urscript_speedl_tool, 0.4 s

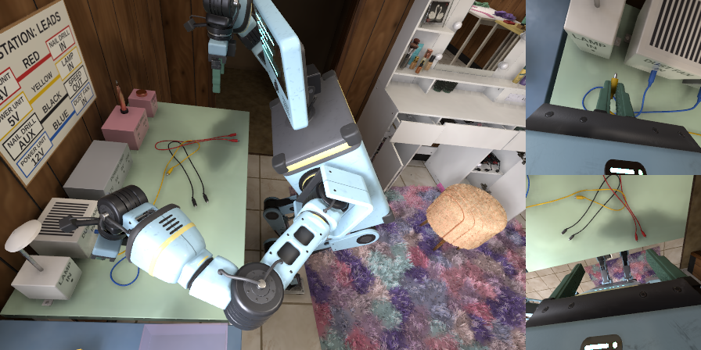R -80 402 775, 0 100 0, 0 0 100, 110. L -306 655 318, -43 90 -4, -10 0 100, 10. Base. Camera 729, 10 72 69, 99 -14 0

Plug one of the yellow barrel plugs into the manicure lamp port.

speedl(in_tool([0.000, 0.000, 0.000, 0.00, 0.00, 0.00]), a=5) # right
rq_move(0) # right
speedl(in_tool([0.016, -0.002, 0.013, -0.07, 0.00, 0.13]), a=5) # left
rq_move(254) # left
set_base([0.000, 0.000, 0.000])
